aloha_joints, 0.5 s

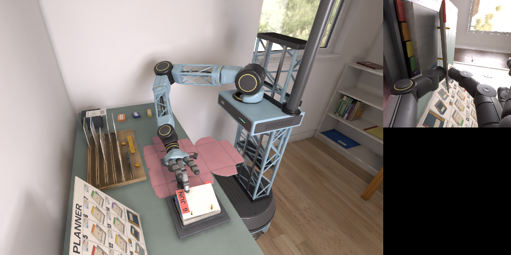R joints 46 94 67 125 3 7 -111, 541 363 85, 2 97 -24, 1 24 97, 2, tips 0 -14 176, 30 108 169, 0 11 179, -30 110 168. Torso joints 504. Base. Camera 729 865 717, -31 -78 -55, -94 35 3
[0.811, 1.634, 1.166, 2.180, 0.047, 0.130, -1.943, 0.01, 0.000, -0.014, 0.176, 0.030, 0.108, 0.169, 0.000, 0.011, 0.179, -0.030, 0.110, 0.168, 0.504, 0.000, 0.000, 0.000]

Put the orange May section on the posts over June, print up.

[0.839, 1.463, 1.181, 2.183, 0.060, 0.267, -1.939, 0.06, 0.000, -0.017, 0.176, 0.030, 0.114, 0.165, 0.000, 0.015, 0.179, -0.030, 0.115, 0.164, 0.504, 0.000, 0.000, 0.000]
